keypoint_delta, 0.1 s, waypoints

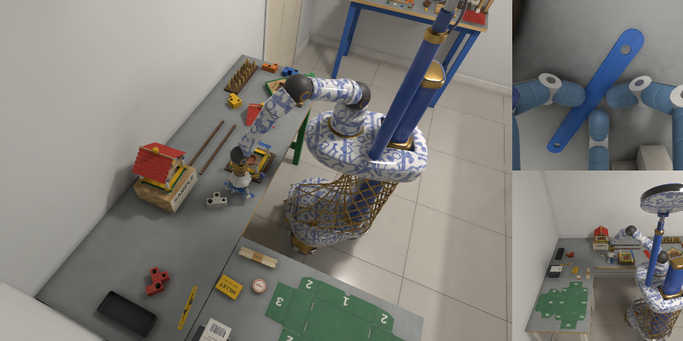R -33 1184 765, 0 100 -1, -44 -1 -90, 19, tips 0 -20 132, 14 9 132, -12 8 132. Base. Camera 1183, 2 80 60, 100 -3 0

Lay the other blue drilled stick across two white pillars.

R501464500493500486507500515t500503499i497498499m500499499 B500500500
